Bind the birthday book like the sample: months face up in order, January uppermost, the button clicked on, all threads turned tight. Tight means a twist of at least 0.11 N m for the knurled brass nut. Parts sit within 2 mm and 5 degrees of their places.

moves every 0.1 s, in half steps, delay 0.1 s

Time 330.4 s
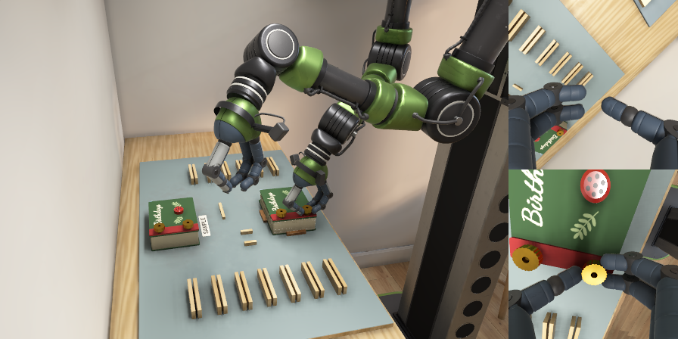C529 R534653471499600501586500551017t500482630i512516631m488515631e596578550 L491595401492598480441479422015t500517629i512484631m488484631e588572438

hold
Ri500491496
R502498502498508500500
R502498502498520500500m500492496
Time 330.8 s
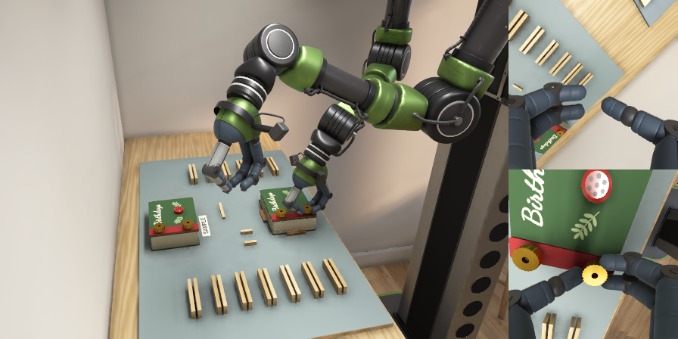C529 R534653471500600501586500551015t500483628i512515630m488514630e596578550 L491595401492598480441479422015t500517629i512484631m488484631e588572438

R502498502498550500500
R502498502498586498500
R502498500500616500500
R502498500500634500500t500507497i500495497m500494497
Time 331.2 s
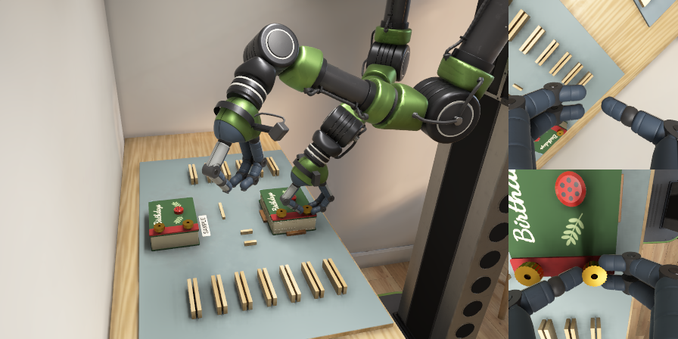C529 R534654472501600500600499509014t500483628i512514630m488514630e593578546 L491595401492598480441479422015t500517629i512484631m488484631e588572438

R502498500502642502500
R502496500500644502500t500508496i500494497m500493497
R502498500502646500500t500509495i500493496m500492496
R502498500502646498500t500510495
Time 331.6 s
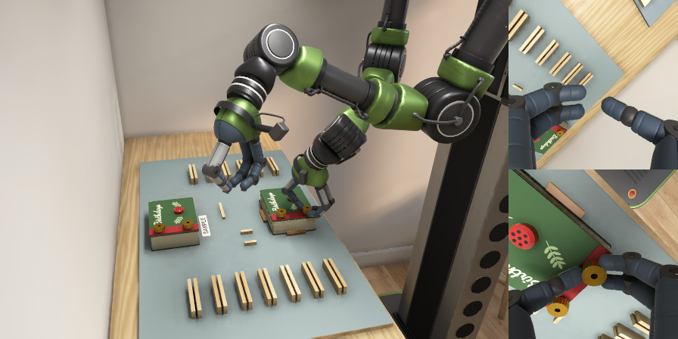C529 R534654472500600499571499430015t500483629i512514630m488514630e587576534 L491595401492598480441479422015t500517629i512484631m488484631e588572438

R502496500502628498500
R502496500502594498500
Rt500506497i500496498m500495498
R502498500500510498500t500501500i500499500m500499500
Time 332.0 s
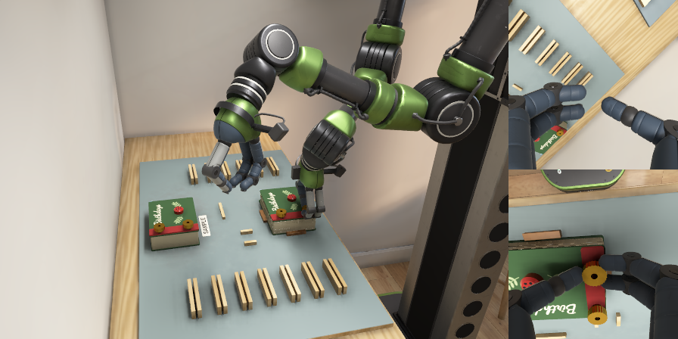C529 R534653472500600500517500401015t500483629i512514630m488514630e581574526 L491595401492598480441479422015t500517629i512484631m488484631e588572438

R502498500498466500500t500499500i500501500m500501500
R502498500498418500500t500497500i500503500m500503500
R502498500500380500500
R502498502500360500500
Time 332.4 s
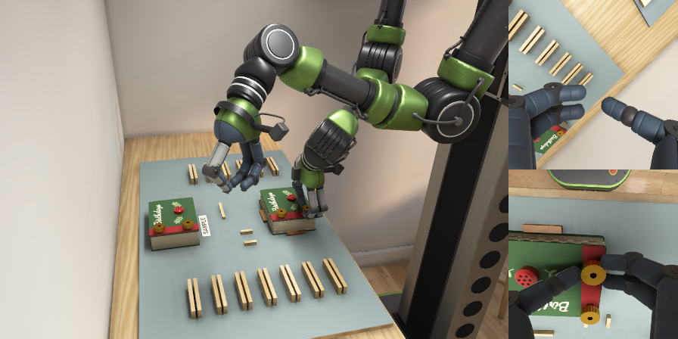C529 R534653471501600499553499415020t500479629i512517630m488516630e584575530 L492595401492598480441479422015t500517629i512484631m488484631e588572438

R500498502500356502500
R502500502500356502500t500500499
R502500502500358502500i500502500m500502500
R502500502500360502500t500501500
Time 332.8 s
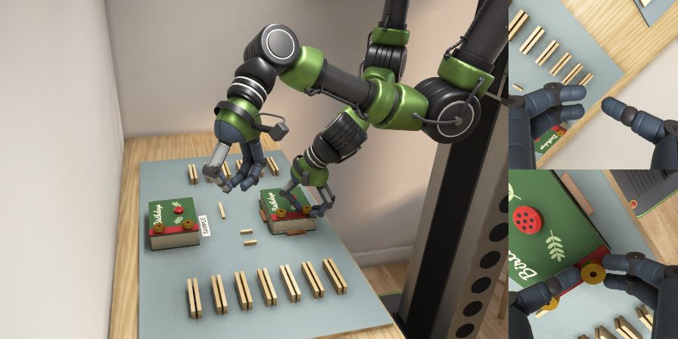C529 R534653471501600500599499487022t500479628i512518630m488518630e592578543 L492595401492598480441479422015t500517629i512484631m488484631e588572438

R500498502497374504500t500504501i500495500m500495500
R500498502495406503500i500495500m500495500
R500498500496446501500t500499500
R502498500498486502500t500501500i500500499m500500499
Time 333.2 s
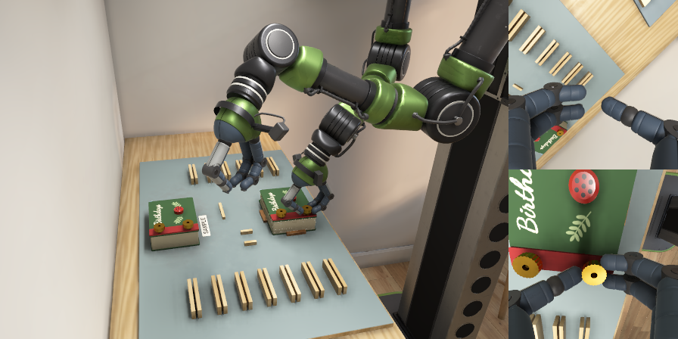C529 R534653471500600500588500547018t500481630i512516631m488515631e596578550 L491595401492598480441479422015t500517629i512484631m488484631e588572438

R502500502500524500500t500505497i500497498m500497498
R502500502500568500500t500510495i500494497m500494497
R502500502500606498500t500511493i500492496m500492496
R502498502500630500500t500510495
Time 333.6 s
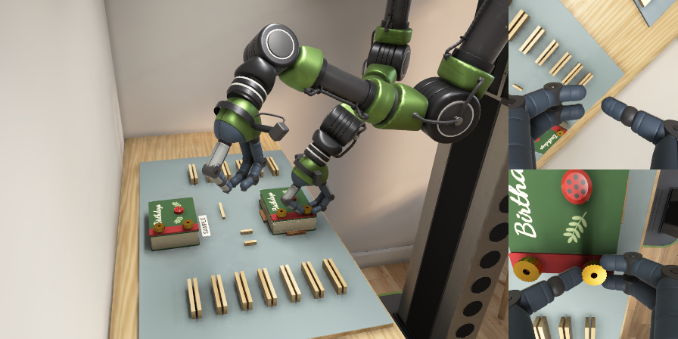C529 R534653471501600499599499517015t500483628i512515630m488514630e594578547 L491595401492598480441479422015t500517629i512484631m488484631e588572438

R500498502502640500500
R502498502502644500500m500493497
R502496500502644500500
R502496500502646500500
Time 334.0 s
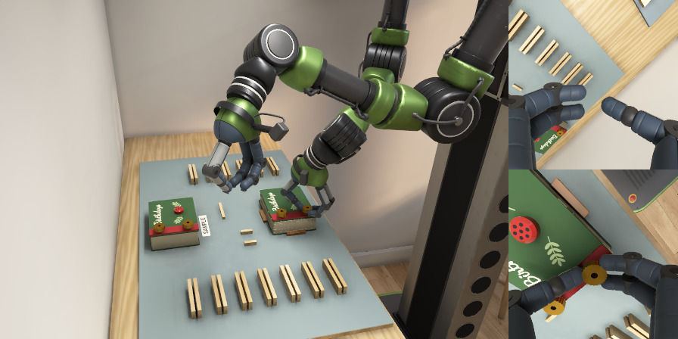C529 R534654472501600499577499436014t500483628i512515630m488514630e587576535 L491595401492598480441479422015t500517629i512484631m488484631e588572438

R502496500502640500500
R502496500502608500500
R502496500502568500500t500507497i500494498m500495498
R502498500500522498500t500502499i500498499m500498499
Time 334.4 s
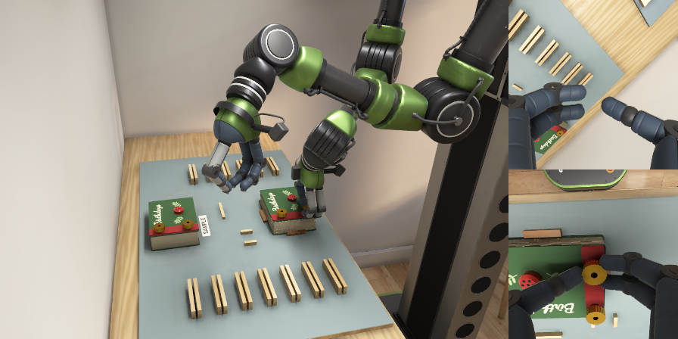C529 R534653472499600500519500402015t500483628i512515630m488514630e581574526 L491595401492598480441479422015t500517629i512484631m488484631e588572438

R502498500500484498500t500499500i500501500m500501500
R500498500498436500500t500498500i500502500m500502500
R500498500498394500500t500498500i500503500m500503500
R502498502500366500500t500499499
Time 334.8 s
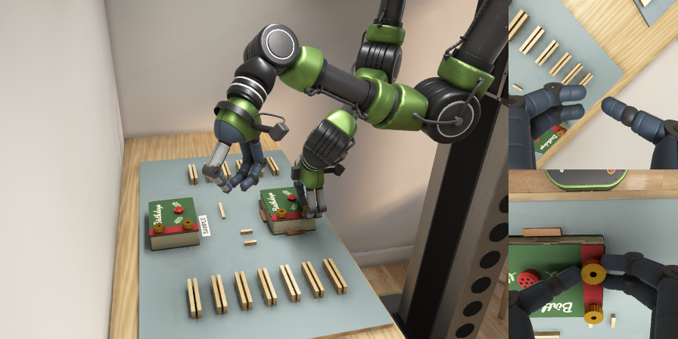C529 R534653471500600499546499411020t500480629i512517630m488516630e584575529 L492595401492598480441479422015t500517629i512484631m488484631e588572438

R502498502500358502500
R502500502500356502500
R502500502500356502500
R502498502500358502500i500501500m500501500
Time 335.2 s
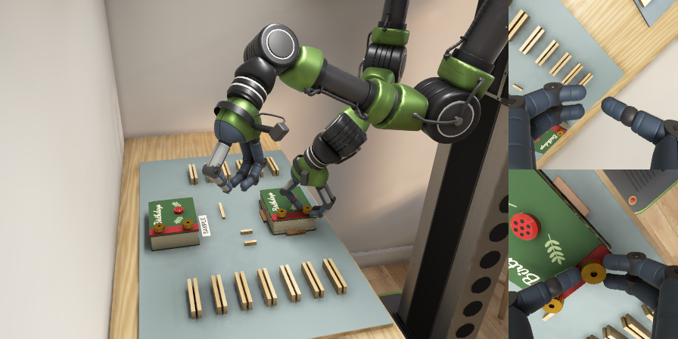C529 R534653471501600500598499478021t500480628i512518630m488517630e591577541 L492595401492598480441479422015t500517629i512484631m488484631e588572438

R502498502498366502500t500501501i500498500m500498500
R500498500495394503500t500503501i500496500m500495500
R500498500495428503500
R500498500498472502500t500504500i500495500m500498500
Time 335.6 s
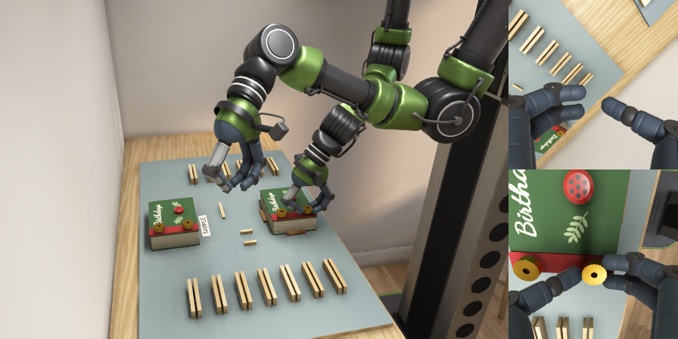C529 R534653471500600500589500545018t500481629i512517631m488515631e596578550 L491595401492598480441479422015t500517629i512484631m488484631e588572438

R500500502500506500500t500502499i500498499m500498499
R500500502500552500500t500506496i500495497m500496497
R502500502500592500500t500509494i500494496m500493496
R502500502500622500500i500494497
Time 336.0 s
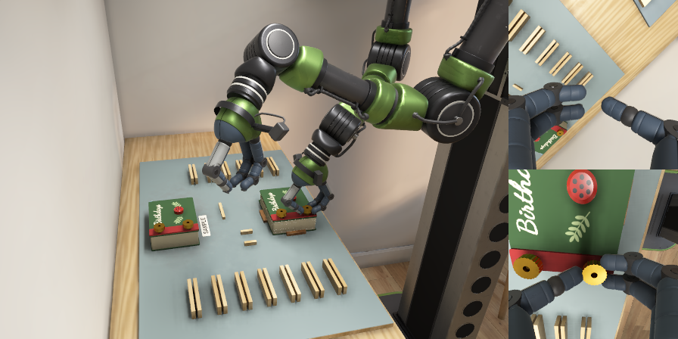C529 R534653471501600500597499524015t500483628i512515630m488515630e594578548 L491595401492598480441479422015t500517629i512484631m488484631e588572438

R500498500500636500500i500493498m500492497
R502498500500642500500t500509496i500493498
R502496500502644500500i500492497
R502498500502646500500t500509495m500492496
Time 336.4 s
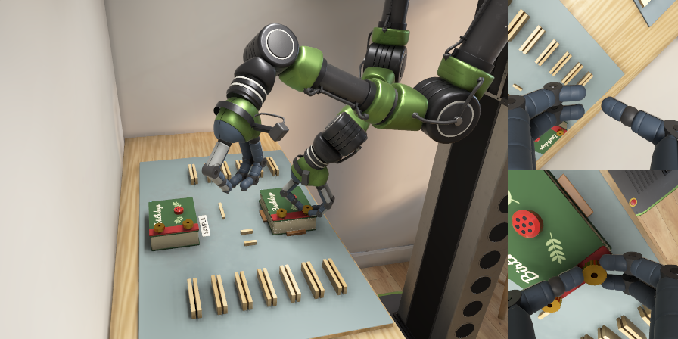C529 R534653472501600499582499443015t500483628i512515630m488514630e588577536 L491595401492598480441479422015t500517629i512484631m488484631e588572438

R500498500502646500500
R502498500502622500500
R502496502502586498500i500494497m500493497
R502496502500540498500t500504498i500497499m500496499
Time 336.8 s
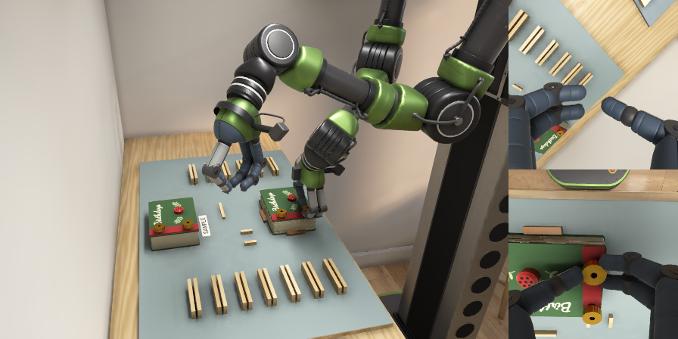C529 R534653472499600500521500402015t500483628i512515630m488514630e581574526 L491595401492598480441479422015t500517629i512484631m488484631e588572438

R502498500500502498500t500499500i500499500m500499500
R502498500500454500500t500498500i500501500m500501500
R502498500500408500500t500497500i500503500m500503500
R500498502500374500500m500503499
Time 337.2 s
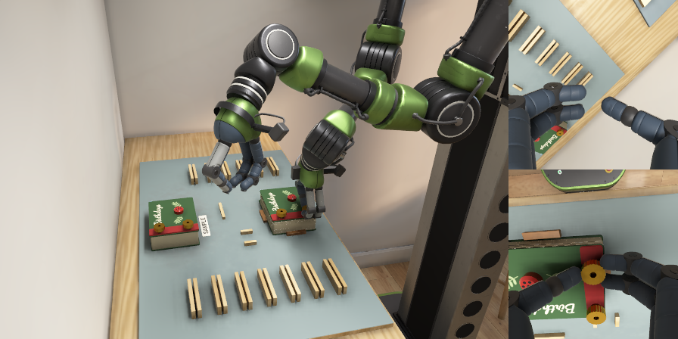C529 R534653471500600499539500408019t500480629i512516631m488515631e583574528 L492595401492598480441479422015t500517629i512484631m488484631e588572438

R500500502500360500500
R502500502500356502500
R502500502498356502500t500501500i500502500m500503500
R502498502498358502500
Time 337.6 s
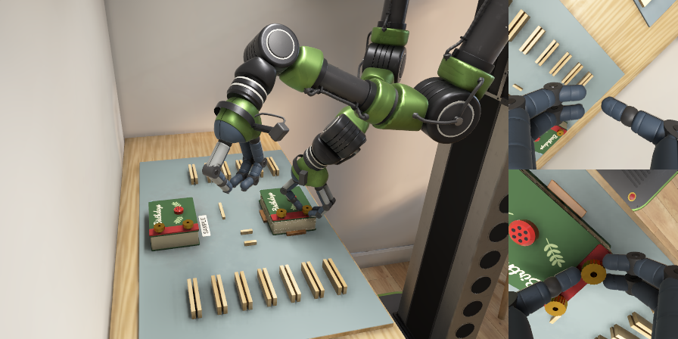C529 R534653471501600500595499470022t500479629i512518631m488517630e590577540 L492595401492598480441479422015t500517629i512484631m488484631e588572438

R502498502498362502500t500500501m500502501
R502498500497380504500t500504501i500495500m500496501
R500498500497414504500i500495500
R500498500498448502500t500502500i500495500m500495500
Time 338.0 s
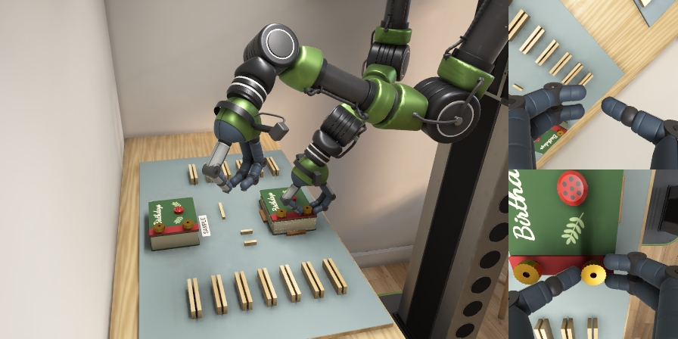C529 R534653471500600500591500542019t500481630i512517631m488517631e595578550 L491595401492598480441479422015t500517629i512484631m488484631e588572438

Rt500499500i500499500
Rt500504497i500497498m500497498
Rt500509495i500494497m500495497
Rt500510495
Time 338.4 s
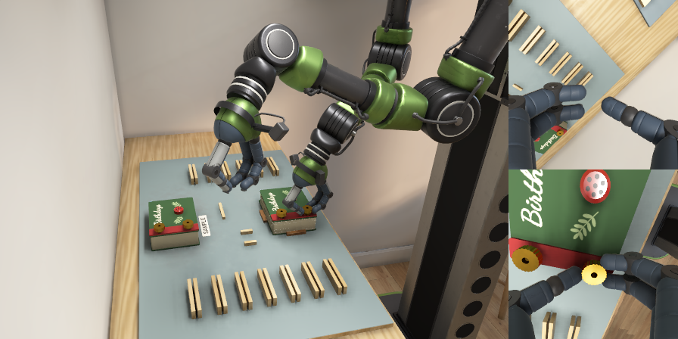C529 R534653471500600500586500551016t500482629i512515630m488515630e596578551 L492595401492598480441479422015t500517629i512484631m488484631e588572438

R500498500t500508496
R502498500500506500500m500495497
R502498500500516500500i500494497m500494497
R502498502500542500500
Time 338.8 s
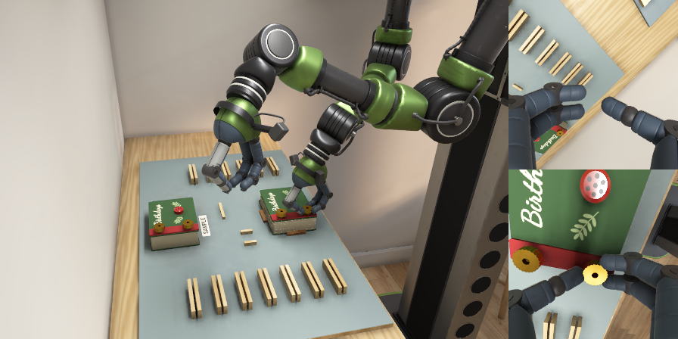C529 R534653471500600500588500548015t500483629i512515630m488515630e596578550 L491595401492598480441479422015t500517629i512484631m488484631e588572438

R502498502500578500500t500508496
R502498502500610500500i500494497
R502498500500632502500
R502498500500640502500t500510495i500493497m500492497
